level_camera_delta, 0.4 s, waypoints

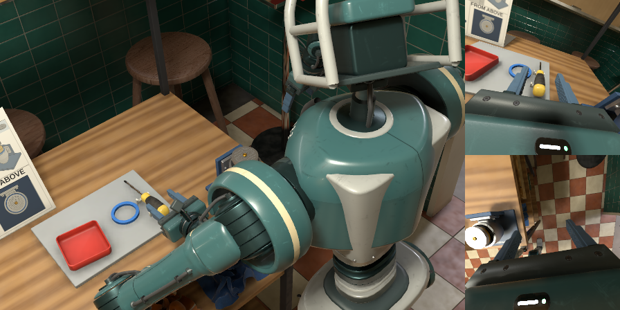R 129 978 1238, -20 96 19, 70 0 72, 90. L -229 1072 970, -65 17 75, 75 -8 66, 54. Base. Camera 1172, -3 69 72, 100 5 0

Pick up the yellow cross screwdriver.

R500500500 L506514501497503508500 B501499500
